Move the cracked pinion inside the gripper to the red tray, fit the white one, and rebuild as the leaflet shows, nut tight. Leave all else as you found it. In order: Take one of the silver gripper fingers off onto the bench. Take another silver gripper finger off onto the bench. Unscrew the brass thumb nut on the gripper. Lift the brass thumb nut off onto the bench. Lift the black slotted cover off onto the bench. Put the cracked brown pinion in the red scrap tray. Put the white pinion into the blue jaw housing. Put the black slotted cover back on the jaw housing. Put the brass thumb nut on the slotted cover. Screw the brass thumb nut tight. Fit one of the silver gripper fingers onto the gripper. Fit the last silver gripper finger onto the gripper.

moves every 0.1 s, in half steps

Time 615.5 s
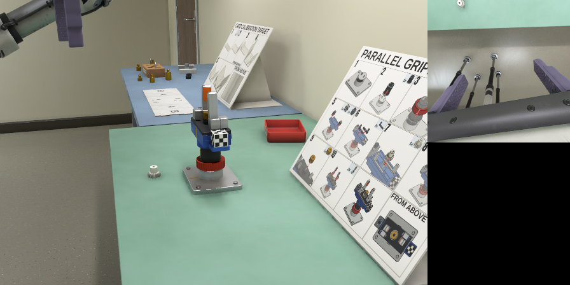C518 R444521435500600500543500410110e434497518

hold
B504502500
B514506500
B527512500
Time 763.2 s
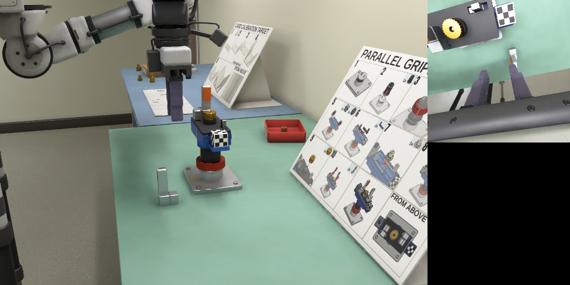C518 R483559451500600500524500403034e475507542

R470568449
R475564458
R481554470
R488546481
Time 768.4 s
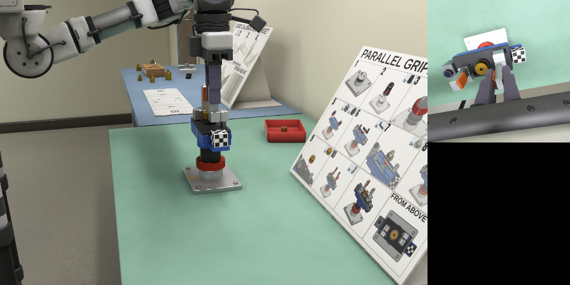C518 R502552461500600500524500403014e474507546

R500506500
R500506500
R500508500
R500508500
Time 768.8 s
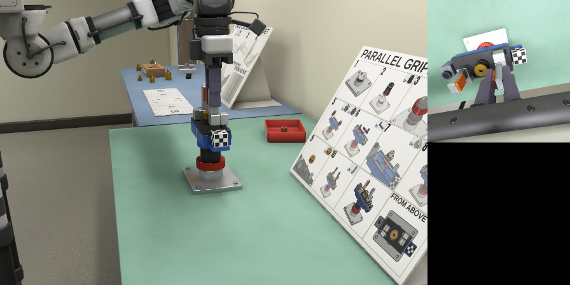C518 R502554461500600500524500403014e474508546

R500508500
R500506500
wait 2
R500500500
hold
R500502500
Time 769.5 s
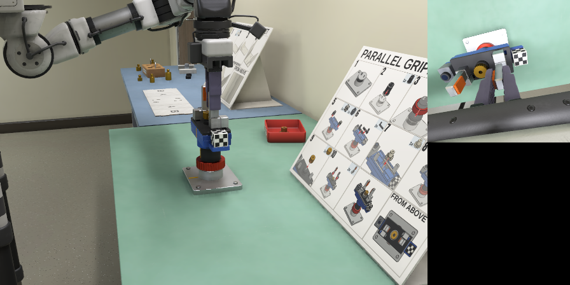C518 R502555461500600500524500403014e474509546

R500506500
R500508500
R500512500
R500516500
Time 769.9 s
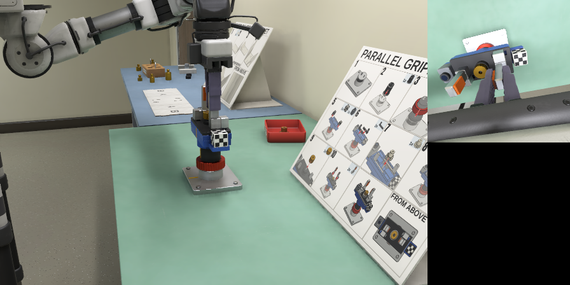C518 R502555461501600500524500403014e474509546

R500520500
R500522500
hold
hold
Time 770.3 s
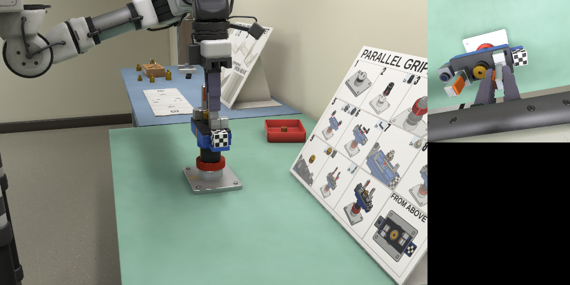C518 R501556461502600500524500403014e474509546

R500508500
R502496500
R500494500
hold
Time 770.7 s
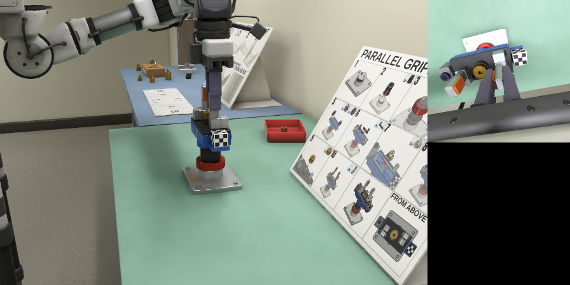C518 R502555461500600500524500403014e474509546

hold
hold
R500500500
hold
hold
hold
R500500500500500500520
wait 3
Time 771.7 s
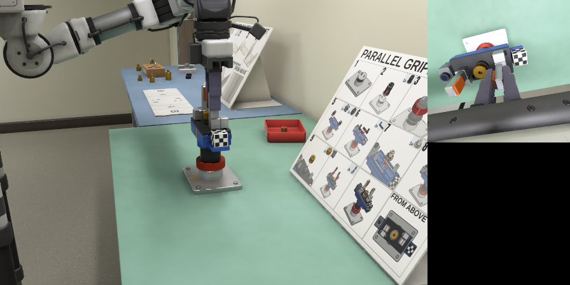C518 R502555461500600500524500403020e474509546

hold
hold
hold
hold
R500470500
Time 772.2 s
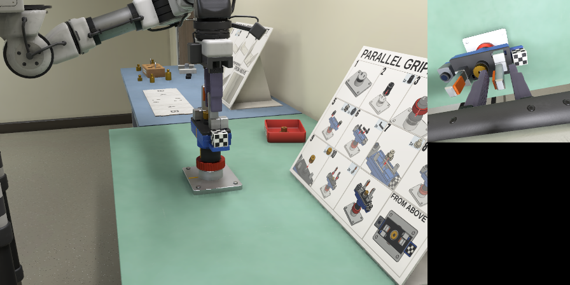C518 R502555461500600500524500403034e474509546

R500438500500500500540
R498416500500500500540
R490410503500500500540
R473416507502500500540
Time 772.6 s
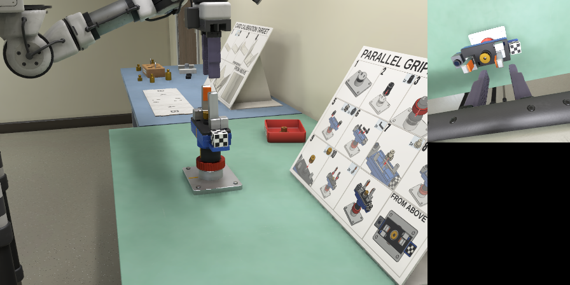C518 R500537461500600500524500403039e472502544

R451430511502500500540
R433464515500500500540
R429498518500500502540
R441522514500500502536
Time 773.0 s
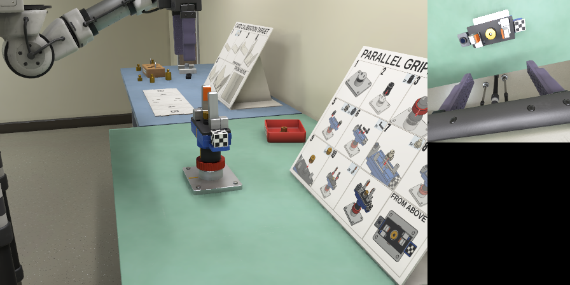C518 R487532464500600500524500403096e469497549

R457530509
R476522505
hold
hold
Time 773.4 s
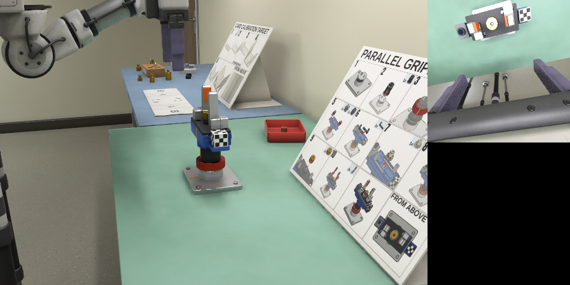C518 R483535465500600500524500403110e468498551

hold
hold
hold
hold
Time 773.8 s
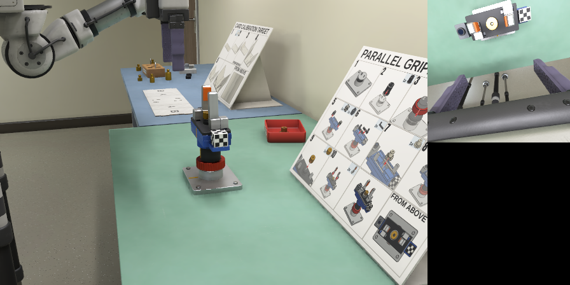C518 R483535465500600500524500403110e468498551

hold
hold
hold
hold
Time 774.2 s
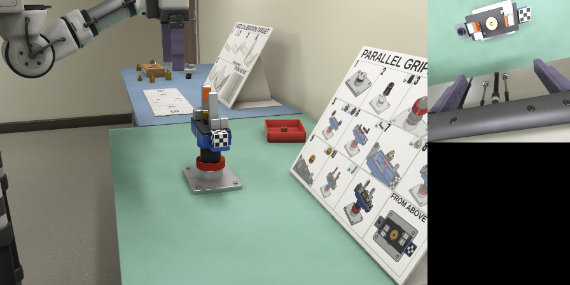C518 R483535465500600500524500403110e468498551

done
